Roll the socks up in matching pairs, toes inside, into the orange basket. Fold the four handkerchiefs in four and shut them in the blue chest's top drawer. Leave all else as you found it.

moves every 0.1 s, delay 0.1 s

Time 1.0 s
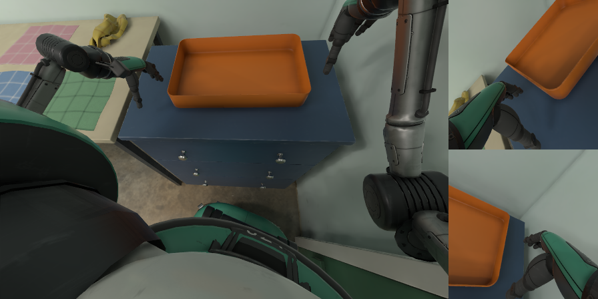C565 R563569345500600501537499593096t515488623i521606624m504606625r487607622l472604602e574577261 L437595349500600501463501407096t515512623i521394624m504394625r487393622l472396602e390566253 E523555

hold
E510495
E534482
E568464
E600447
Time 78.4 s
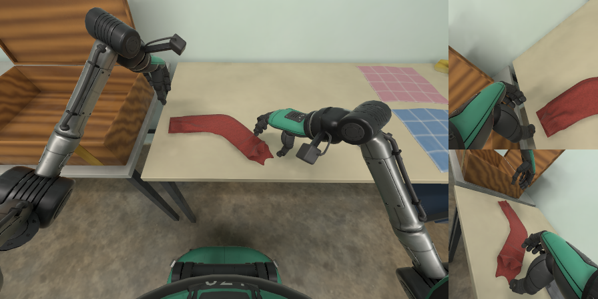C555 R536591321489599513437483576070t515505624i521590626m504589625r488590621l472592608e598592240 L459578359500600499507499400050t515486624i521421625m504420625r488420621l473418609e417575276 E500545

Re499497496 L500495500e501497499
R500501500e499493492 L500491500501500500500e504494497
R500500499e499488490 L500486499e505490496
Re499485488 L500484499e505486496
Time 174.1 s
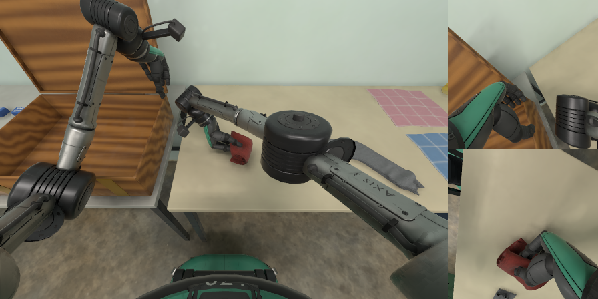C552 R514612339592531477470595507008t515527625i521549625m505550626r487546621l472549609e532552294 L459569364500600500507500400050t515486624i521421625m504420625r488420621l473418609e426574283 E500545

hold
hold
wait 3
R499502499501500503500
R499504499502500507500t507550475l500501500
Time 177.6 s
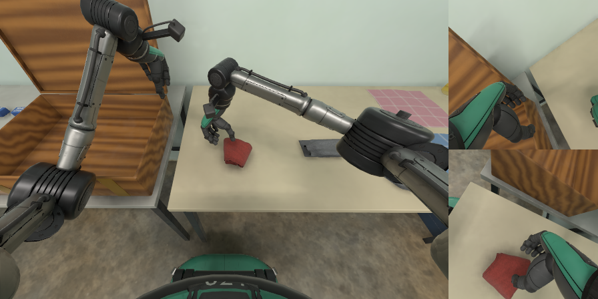C552 R504603342544589489414545524054t515513624i521581626m504582625r487582621l472584609e574555297 L459569364500600500507500400050t515486624i521421625m504420625r488420621l473418609e426574283 E500545

R519486495505505514500
R518486495504504514500e539503482
R519487495504504514500
R519487495504505514500
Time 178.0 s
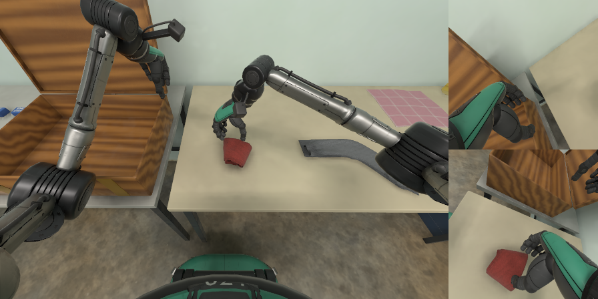C552 R511597340523597494409524533055t515512624i521582626m504582625r487582621l472585609e591557291 L459569364500600500507500400050t515486624i521421625m504420625r488420621l473418609e426574283 E500545

R519486495505505514500
R518487495505504513500
R511492496503503508500
hold
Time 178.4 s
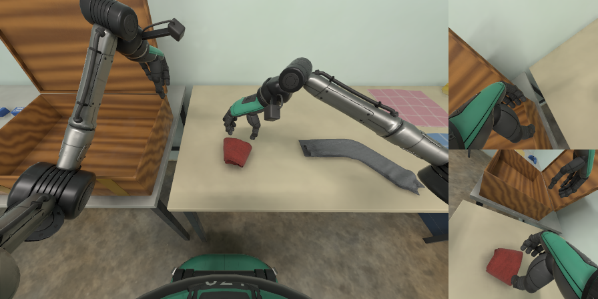C552 R518592338503600500408502540055t515512624i521582626m504582625r487582621l472585609e606558280 L459569364500600500507500400050t515486624i521421625m504420625r488420621l473418609e426574283 E500545

R500500500
hold
R500500500
hold
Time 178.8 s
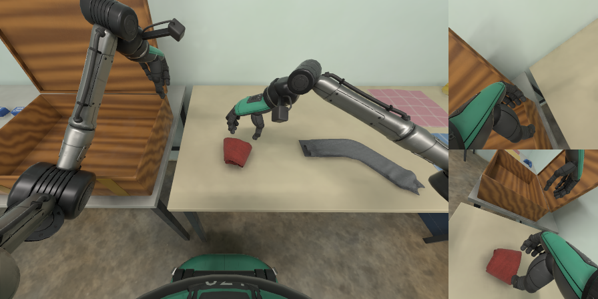C552 R519591338500600501409500541055t515512624i521582626m504582625r487582621l472585609e607558279 L459569363500600500507500400050t515486624i521421625m504420625r488420621l473418609e426574283 E500545

R500501500
hold
hold
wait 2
B500496500
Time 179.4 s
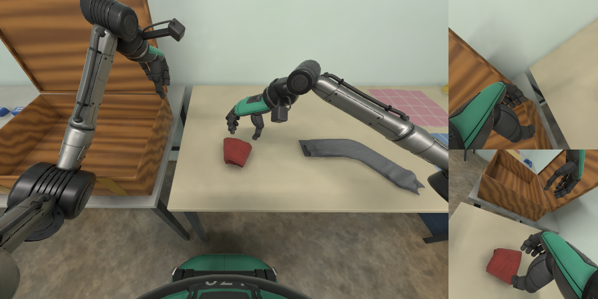C552 R519592338501600501409500541055t515512624i521582626m504582625r487582621l472585609e607559279 L459569364500600500507500400050t515486624i521421625m504420625r488420621l473418609e426574283 E500545

B500489500
B500480500
B500472500
B500465500
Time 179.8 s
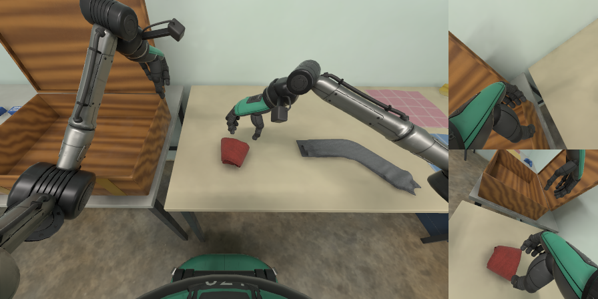C552 R519592338501600501409501541055t515512624i521582626m504582625r487582621l472585609e608558279 L459569364500600500507500400050t515486624i521421625m504420625r488420621l473418609e427574283 E500545

B500459500
B500452501
B500447501
B500442500
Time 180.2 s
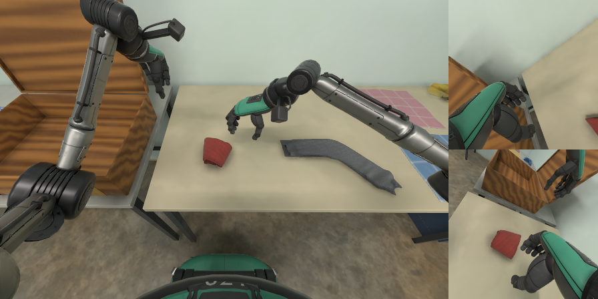C552 R519592338501600501409501541055t515512624i521582626m504582625r487582621l472585609e608558279 L459569364500600500507500400050t515486624i521421625m504420625r488420621l473418609e427574283 E500545

B499439500
B499436500
B500435500
B500435500
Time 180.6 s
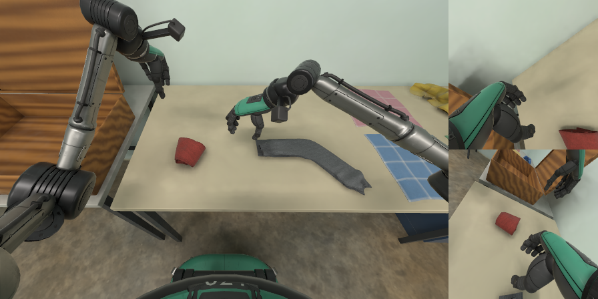C552 R519592338501600501409500541055t515512624i521582626m504582625r487582621l472585609e607558279 L459569363500600500507500400050t515486624i521421625m504420625r488420621l473418609e426574283 E500545

B500436501
B500438501
B500441500
B499445500
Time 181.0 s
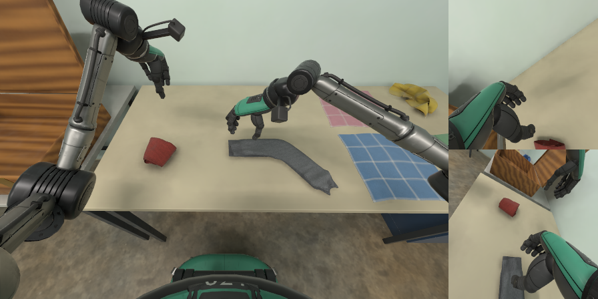C552 R519592338501600501409500541055t515512624i521582626m504582625r487582621l472585609e607559279 L459569364500600500507500400050t515486624i521421625m504420625r488420621l473418609e426574283 E500545

B500450500
B500456500
B500463500
B500470501
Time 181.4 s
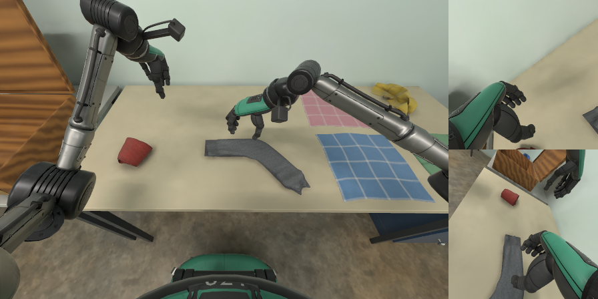C552 R519592338500600501409500541055t515512624i521582626m504582625r487582621l472585609e606559279 L459569364500600500507500400050t515486624i521421625m504420625r488420621l473418609e425574284 E500545

B500478500
B500486500
hold
hold
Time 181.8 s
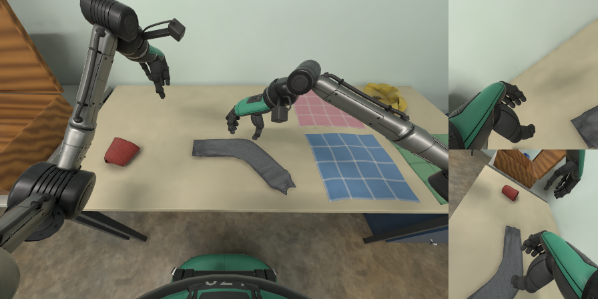C552 R519592338500600501409500541055t515512624i521582626m504582625r487582621l472585609e606559279 L459569364500600500507500400050t515486624i521421625m504420625r488420621l473418609e425574283 E500545

R498500500
hold
hold
hold
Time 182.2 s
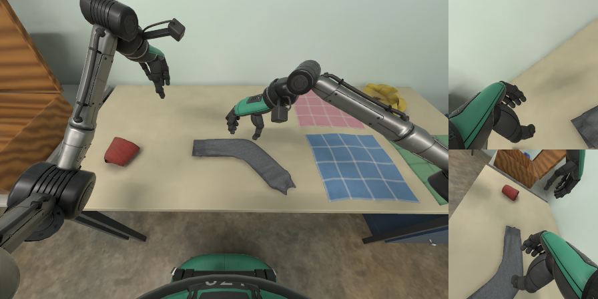C552 R519592338501600501409500541055t515512624i521582626m504582625r487582621l472585609e607559279 L459569364500600500507500400050t515486624i521421625m504420625r488420621l473418609e426574283 E500545

hold
hold
R511502491500505501500t500503500i500497500m500497500r500497500l500498500
R523505482501509501500t501505500i500498500m500499500l500497500
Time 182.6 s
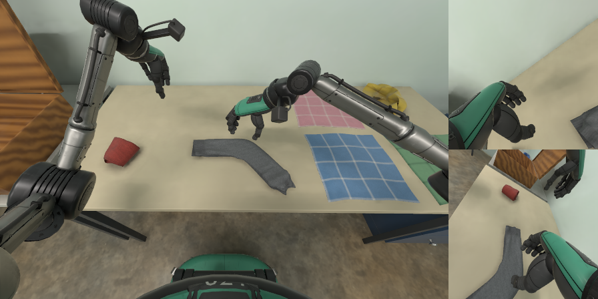C552 R519592338501600501409500541055t515512624i521582626m504582625r487582621l472585609e607559279 L459569364500600500507500400050t515486624i521421625m504420625r488420621l473418609e426574283 E500545

R530506477502511502500t501512499i500494500m500497500
R529506477501511502500t500502500i500498500m500499500
R528506478501511501500t500497500i500500499m500498500
R528506479501511501500i500502500m500499500
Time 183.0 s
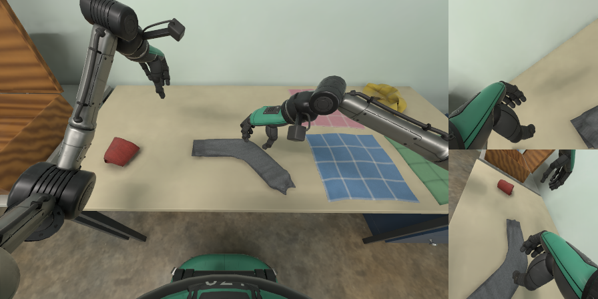C552 R530594330498600503416497554043t515520624i521577626m504580625r487580621l472582609e618557266 L459569364500600500507500400050t515486624i521421625m504420625r488420621l473418609e426574284 E500545

R528506478501512502500
R529506477500512502500
R529506478500511501500
R529507478501511501500
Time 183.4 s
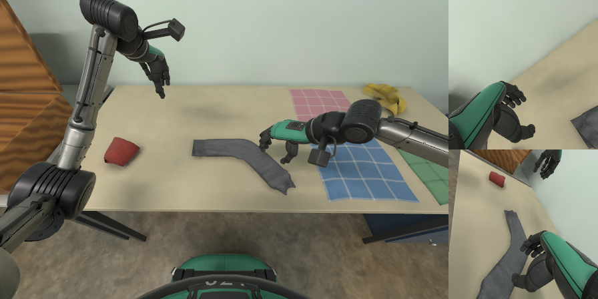C552 R540597322496600505425494566049t515515624i521579626m504579625r487580621l472582609e629548250 L459569363500600500507500400050t515486624i521421625m504420625r488420621l473418609e426574283 E500545

R528507478501511501500
R526506479501510501500
R516503487500506501500
R506501495
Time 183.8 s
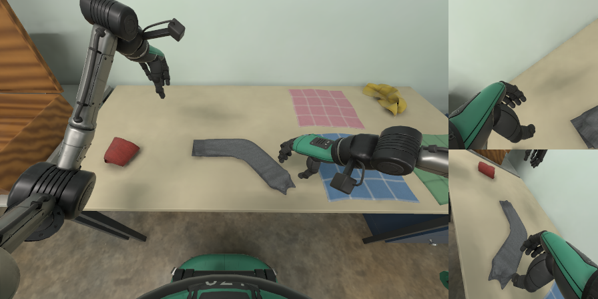C552 R553600312495600507438492578049t515515624i521579626m504579625r487580621l472582609e633533236 L459569364500600500507500400050t515486624i521421625m504420625r488420621l473418609e426574283 E500545

hold
R500500501500500500500
hold
hold
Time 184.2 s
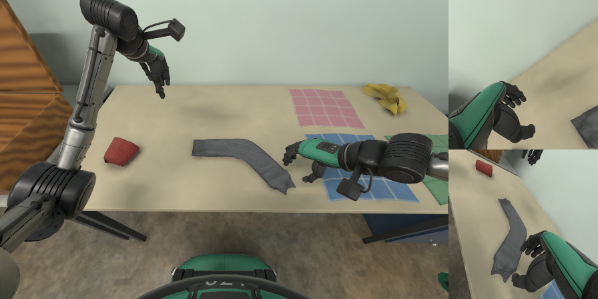C552 R555600310495600507440491579049t515515624i521579626m504579625r487580621l472582609e634531234 L459569363500600500507500400050t515486624i521421625m504420625r488420621l473418609e426574283 E500545

hold
hold
R497507501
R494515503
R493519503
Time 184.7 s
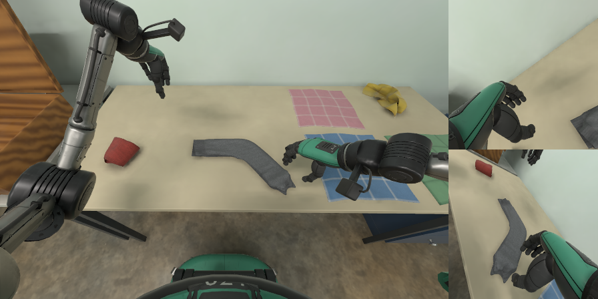C552 R555601311495600507440491579049t515515624i521579626m504579625r487580621l472582609e634532235 L459569364500600500507500400050t515486624i521421625m504420625r488420621l473418609e426574283 E500545

R493518504500501500500
R493517504
R493517503
R496516501
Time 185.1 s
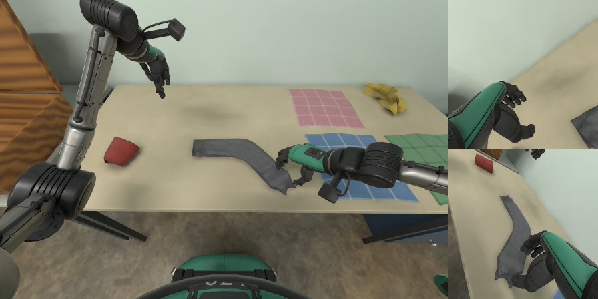C552 R551609312495600507440491580049t515515624i521579626m504579625r487580621l472582609e633539239 L459569364500600500507500400050t515486624i521421625m504420625r488420621l473418609e426574283 E500545

R498514500
R500514500
R500512500
R500508499
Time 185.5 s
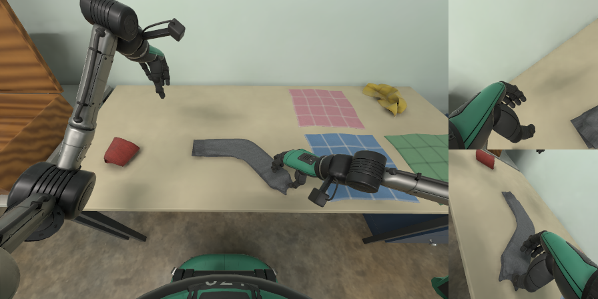C552 R550615313494600507440491580049t515515624i521579626m504579625r487580621l472582609e632544241 L459569364500600500507500400050t515486624i521421625m504420625r488420621l473418609e426574283 E500545

hold
hold
hold
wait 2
R501498501
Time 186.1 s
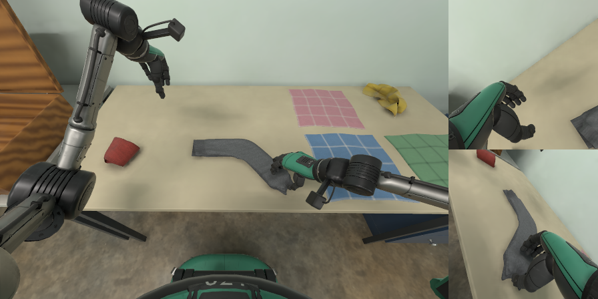C552 R550617313494600507440491580049t515515624i521579626m504579625r487580621l472582609e632545241 L459569364500600500507500400050t515486624i521421625m504420625r488420621l473418609e426574283 E500545

hold
hold
R500500500
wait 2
R500501500
R500502500
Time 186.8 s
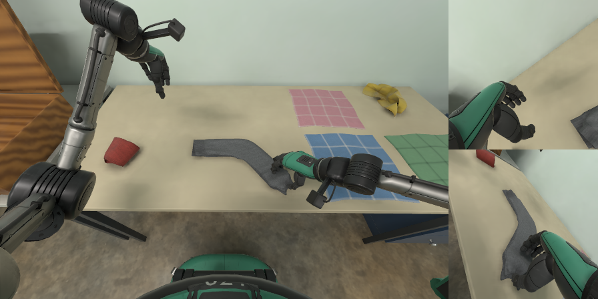C552 R550617313495600507440491580049t515515624i521579626m504579625r487580621l472582609e632545241 L459569364500600500507500400050t515486624i521421625m504420625r488420621l473418609e426574283 E500545

R500503500
R499502500
R499502500
R500503500
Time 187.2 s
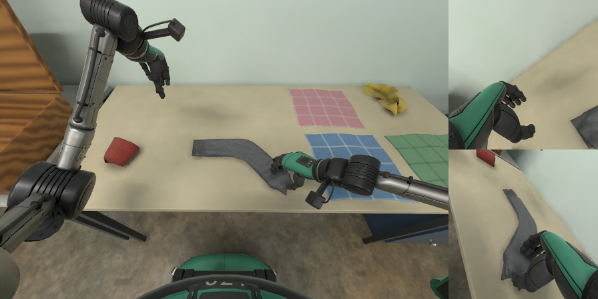C552 R550618313495600507440491580049t515515624i521579626m504579625r487580621l472582609e631545241 L459569364500600500507500400050t515486624i521421625m504420625r488420621l473418609e426574283 E500545

R500503500
R500502500
R500502500
R500503500
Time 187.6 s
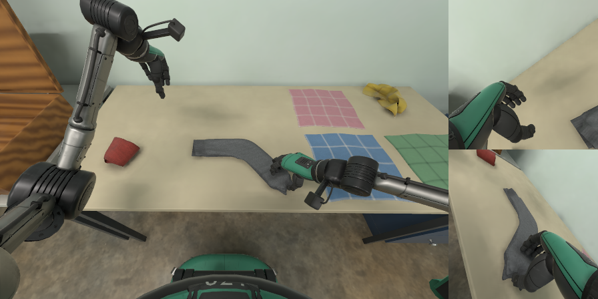C552 R550619313494600507440491580049t515515624i521579626m504579625r487580621l472582609e631546241 L459569364500600500507500400050t515486624i521421625m504420625r488420621l473418609e426574283 E500545

R500503500
R500502500
R500502500
R500503500
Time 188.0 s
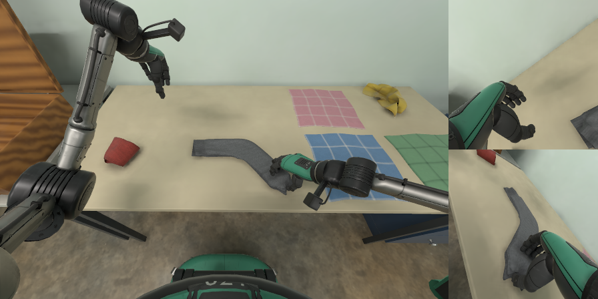C552 R550620313494600507440491580049t515515624i521579626m504579625r487580621l472582609e631547241 L459569364500600500507500400050t515486624i521421625m504420625r488420621l473418609e426574283 E500545

R500503500
R500503499
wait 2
R500503500t500505501i500495500m500495500r500495500l500496500
R499503501500500500500
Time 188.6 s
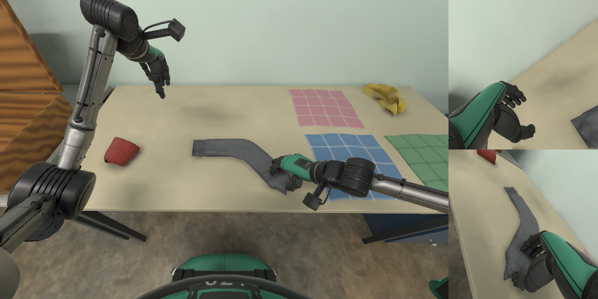C552 R550621314495600507440491580049t515515624i521579626m504579625r487580621l472582609e631547242 L459569364500600500507500400050t515486624i521421625m504420625r488420621l473418609e426574284 E500545

R499502502t500505500i500494500m500495500r500495500l500496500
Rt501506500i500494500m500495500r500495500l500496500
R499502503i500494500m500495500r500495500l500496500
R498502503i500494500m500495500r500495500l501495500
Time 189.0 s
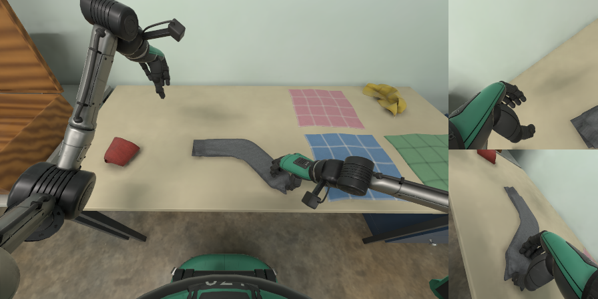C552 R550621314495600506440492580040t515516625i521571626m504572625r488572622l472575609e631548242 L459569364500600500507500400050t515486624i521421625m504420625r488420621l473418609e426574284 E500545

Rt500506500i500494500m500495500r500495500l501495500
R499502502t500507499i500494499m500495500r500495500l500495500
R499502502t500508499i500493499m500495500r500495500l500495500
R499502503t500507500i500494500m500495500r500495500l500495500
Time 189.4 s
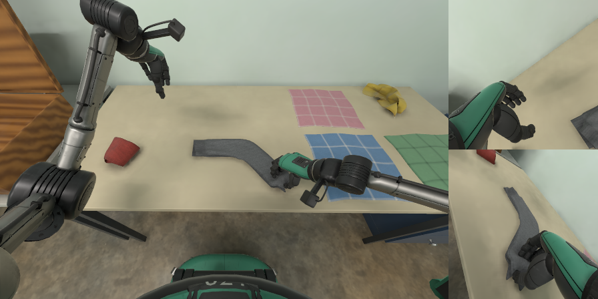C552 R549621315495600507440492580029t515521625i521564625m504565625r488566622l472569609e631548243 L459569364500600500507500400050t515486624i521421625m504420625r488420621l473418609e426574284 E500545

R499501502t500505500m500495500r500495500l500495500
R499502502t500505500i500495500m500495500r500495500l500494500
R499502502t500506500i500494500m500495500r500495500l500494500
R499502502t500506500i500494500m500495500r500495500l500494500
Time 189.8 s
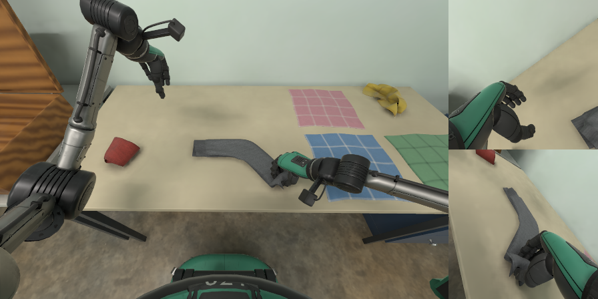C552 R549621316495600507440491580017t515526625i521558626m504559625r488559622l472562609e630549243 L459569364500600500507500400050t515486624i521421625m504420625r488420621l473418609e426574284 E500545

R499502502t500506500i500494500m500495500r500495500l500494500
R499503501t500507500i500493499m500495500r500495500l500494500
R499503501t500507500i500493499m500495500r500495500l500494500
R500502501t500508500m500495500r500495500l500494500
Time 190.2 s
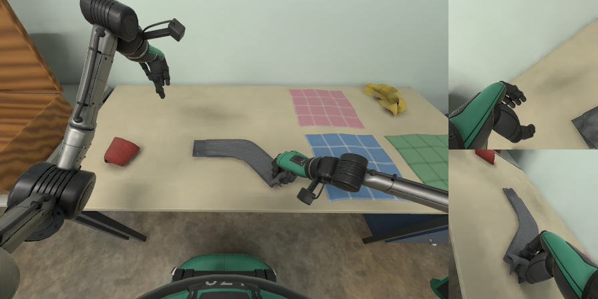C552 R548621316495600507440491580005t515532625i521551626m504554626r487553622l472554610e630550244 L459569364500600500507500400050t515486624i521421625m504420625r488420621l473418609e426574284 E500545

R499503501t500510499m500494500r500494500
R499503502t500507498i500499499m500496499
R499503502t502525492i499489496m500494497
Rt505541481i497481491m501490494
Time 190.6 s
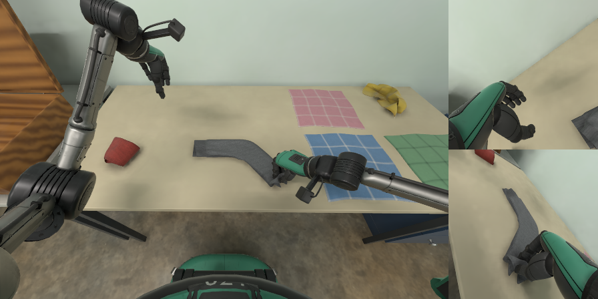C552 R547621317495600507440491580002t515532626i521548625m504550626r487547622l472549610e630551244 L459569364500600500507500400050t515486624i521421625m504420625r488420621l473418609e426574284 E500545

R500502501t507552470i496475486m501487492
R500502501
hold
hold
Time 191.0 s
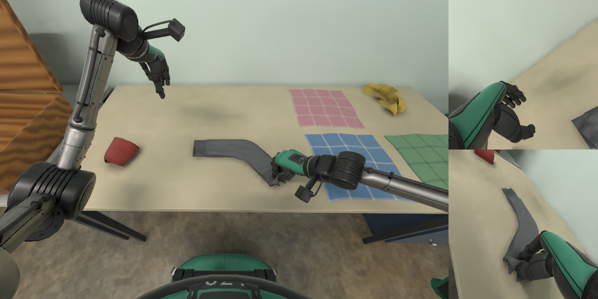C552 R547621318495600507440491580000t515535626i521548625m506550626r487547622l472549610e629551245 L459569364500600500507500400050t515486624i521421625m504420625r488420621l473418609e426574284 E500545

hold
R499498501496500497500
R498494502492500494500
R497491503490499493500
R497489502490499493500
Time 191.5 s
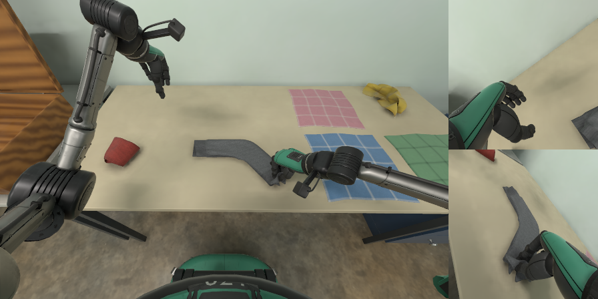C552 R547620318499600502440498580000t515535626i521549625m507551626r487547622l472549610e628553247 L459569364500600500507500400050t515486624i521421625m504420625r488420621l473418609e426574284 E500545

R497490502489500493500
R497493503489500492500
R497494504489500492500
R497494504489500492500
